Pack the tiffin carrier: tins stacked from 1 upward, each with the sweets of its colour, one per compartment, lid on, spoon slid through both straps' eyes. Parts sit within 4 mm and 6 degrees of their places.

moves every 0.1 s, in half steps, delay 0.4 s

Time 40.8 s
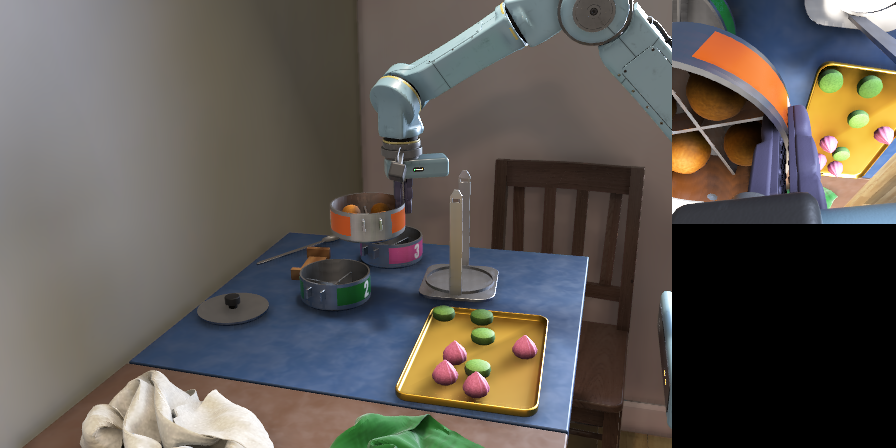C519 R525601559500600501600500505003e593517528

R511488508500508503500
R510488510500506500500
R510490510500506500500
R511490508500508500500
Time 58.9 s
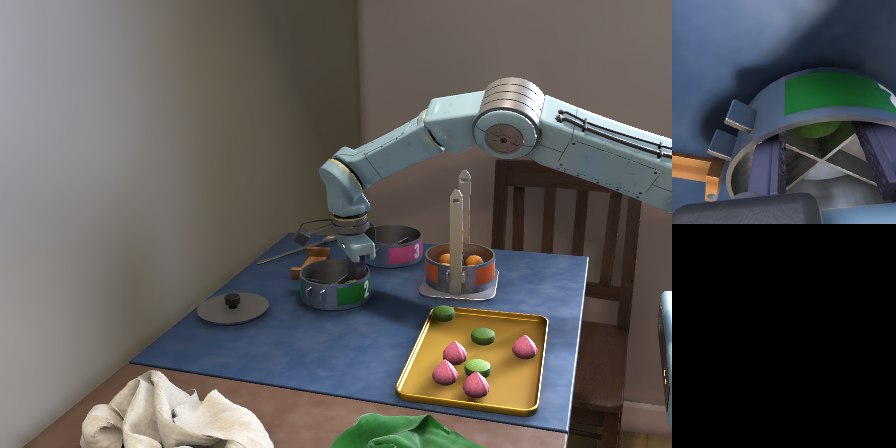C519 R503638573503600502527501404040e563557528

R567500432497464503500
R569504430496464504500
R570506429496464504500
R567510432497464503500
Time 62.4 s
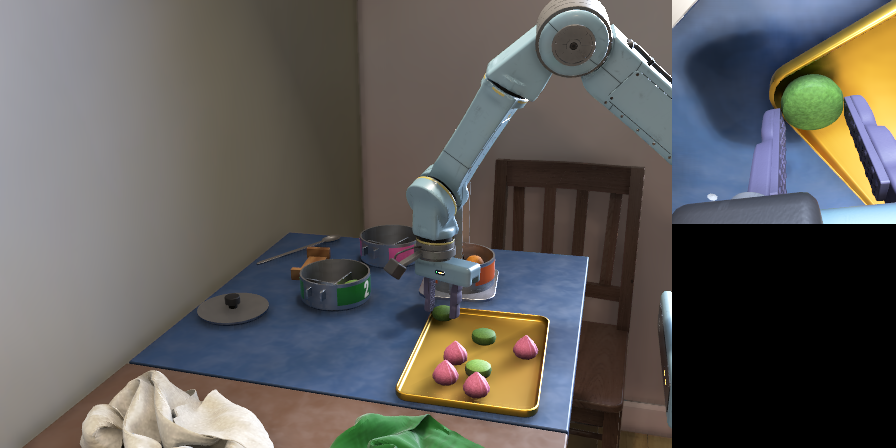C519 R535641540495600496578501437037e581526516

R500500500500500500495
hold
hold
hold
hold
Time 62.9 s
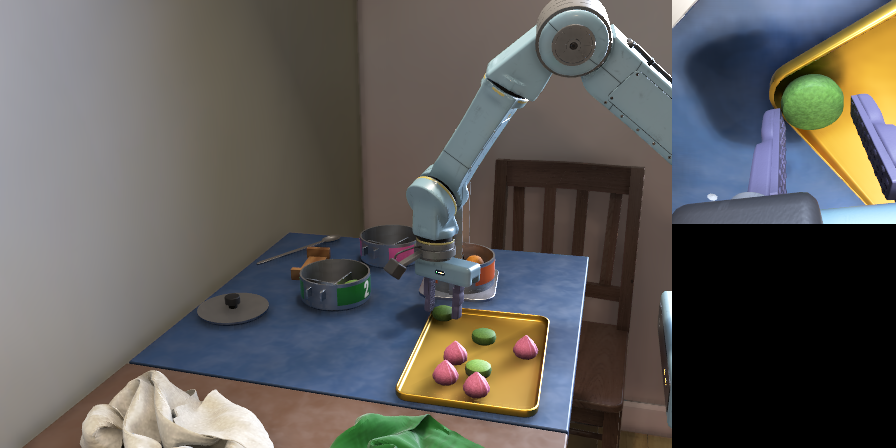C519 R535641540495600496578501437041e581526516

hold
R500484500e509490503
R494468500499502499500e514486500
R468462516499512499500e501500496
R435466531501522499500e482520496
R417472542501528499500
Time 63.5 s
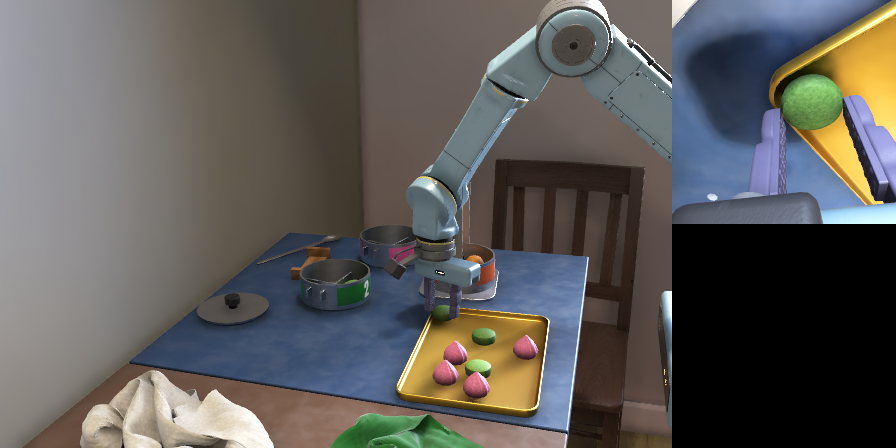C519 R535641540495600496578501437037e581526516

R410474546500530500500
R408476547500530500500
R408478547501528501500
R413482546500526503500
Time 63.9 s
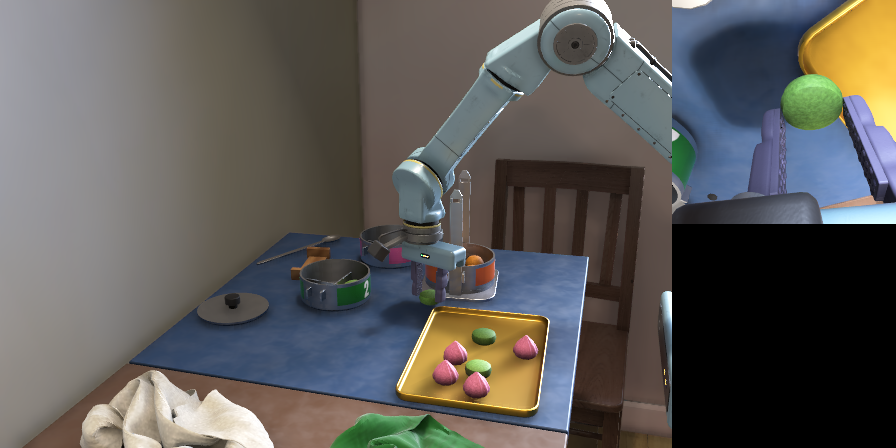C519 R530634543496600496573500432037e581526516

R418486543499526501500
R427490537500524500500
R438496531501520501500
R444498529501516501500
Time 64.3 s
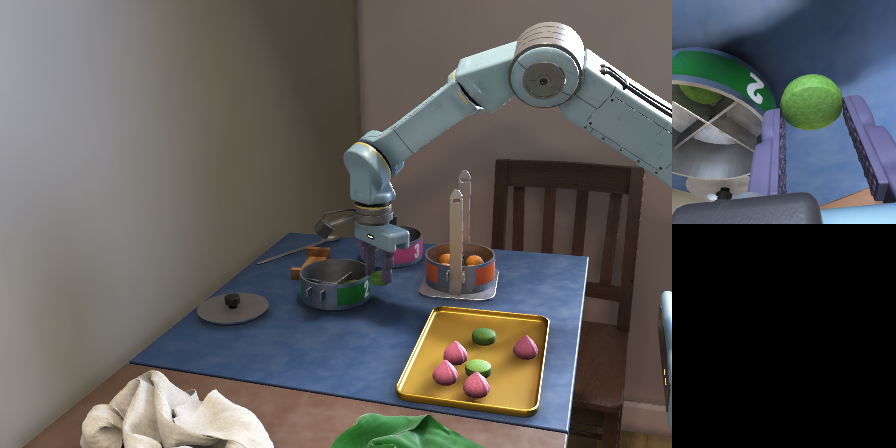C519 R508628554495600498554501416037e572538519

R449502529501516501500
R459510521500514503500
R473512513499508501500
R487508507500504500500
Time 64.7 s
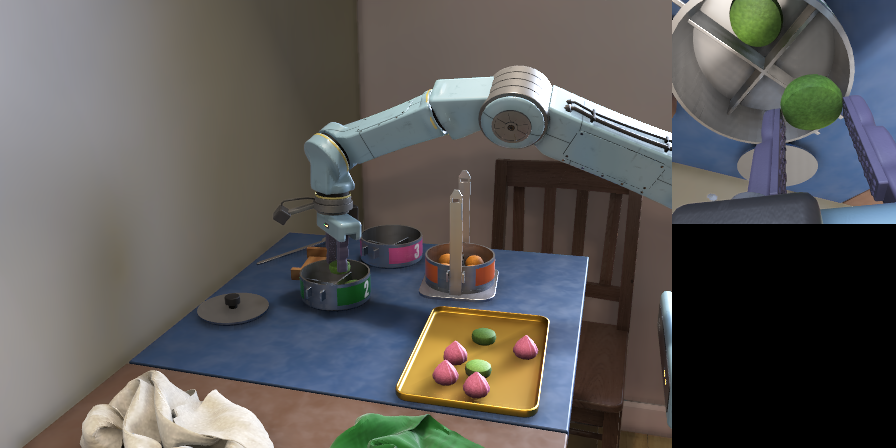C519 R491625563495600499537500407037e564554526

hold
R499498499
hold
hold
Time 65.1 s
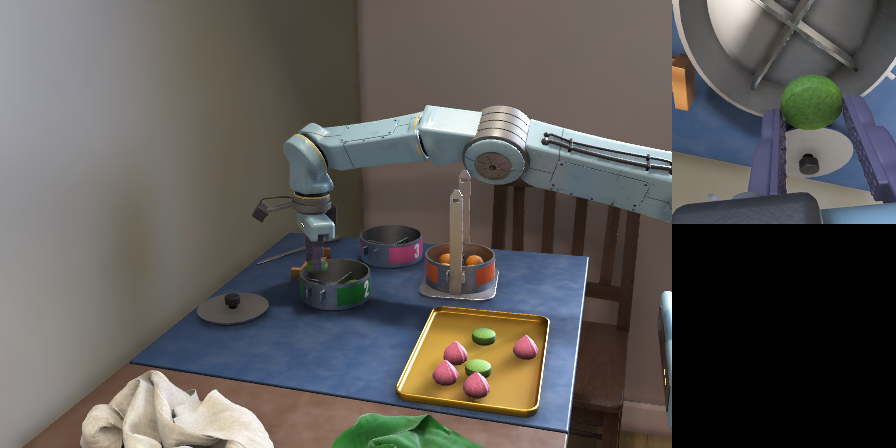C519 R483626567494600499528501404037e560570534

R501508501
R503522500
R501540499
R500548500
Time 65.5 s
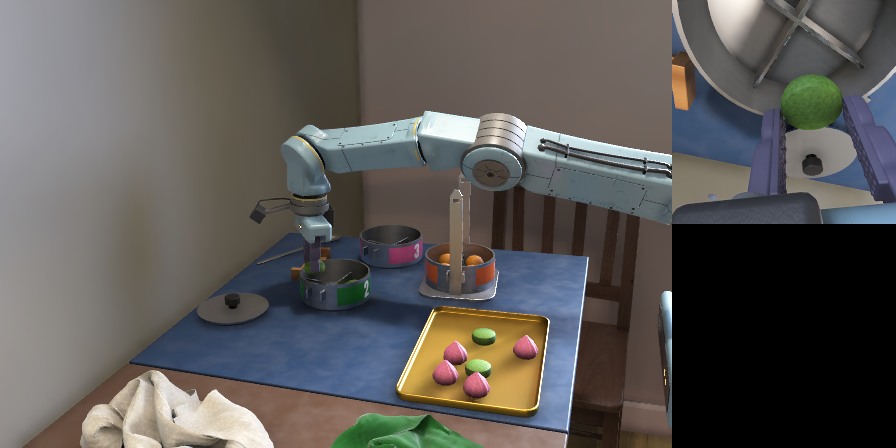C519 R482627568494600499527501404037e559572535

R500546500
R500534500
R500520500
R500508500500500500503
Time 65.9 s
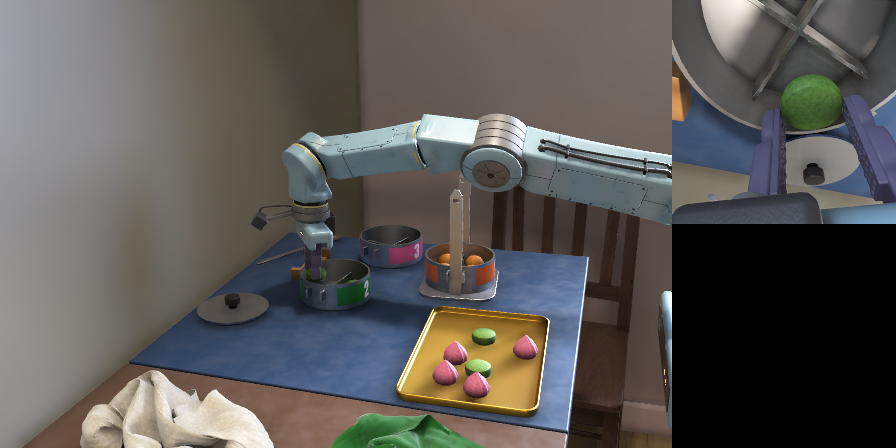C519 R482630568494600499527501404037e559572534

hold
hold
hold
hold
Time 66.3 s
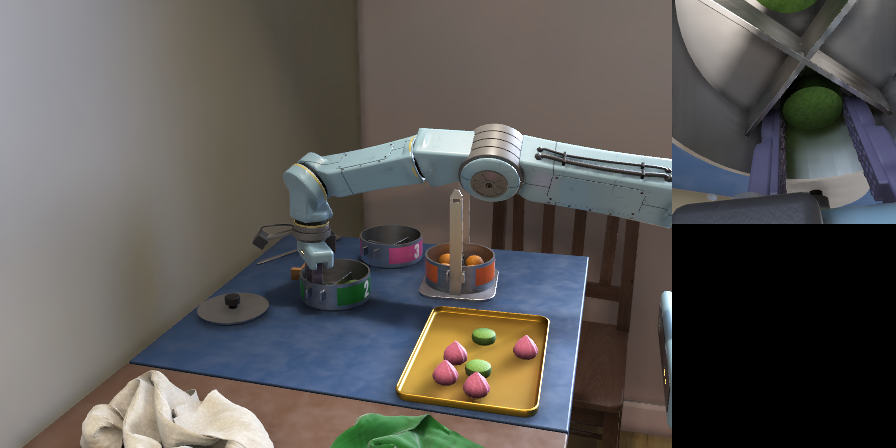C519 R482640568494600499527501404037e558576534

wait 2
R500488500
R500474500
R499456501
R501446499
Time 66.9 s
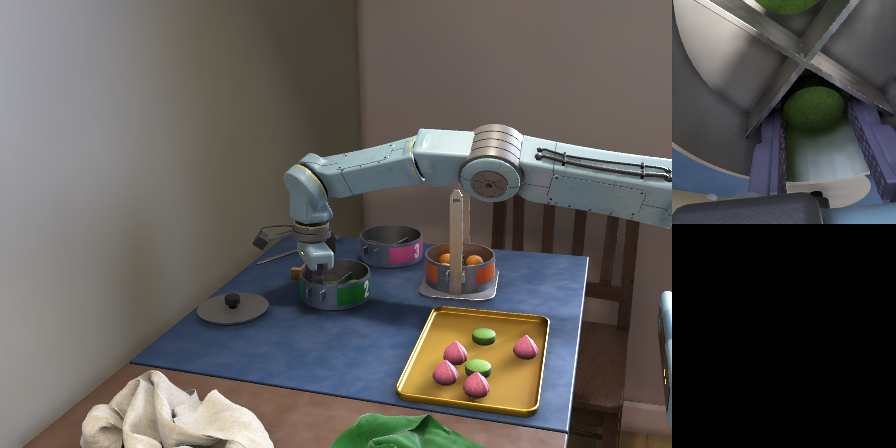C519 R482640568494600499527501404040e558576534

R514462483500494500500
R528482463500488500500
R534494455500486500500
R541494447501484499507
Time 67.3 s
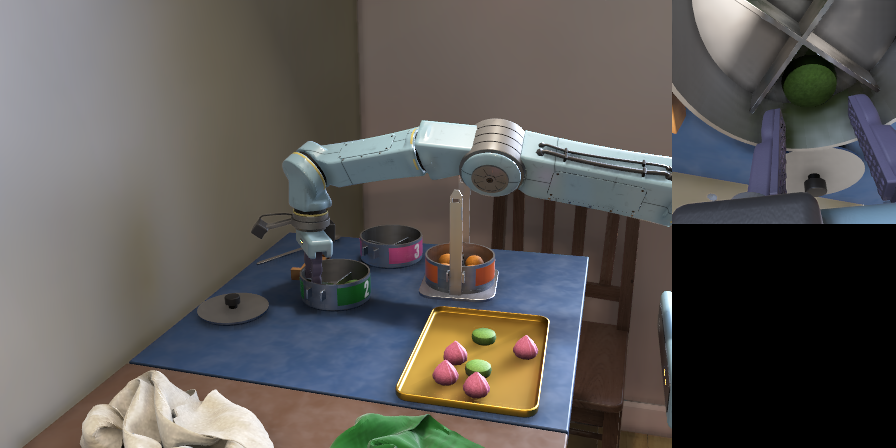C519 R482633568494600499527501404040e559574534

R551496435501480499500
R559498420499476499500
R563500419499476499500
R563502419501476499500
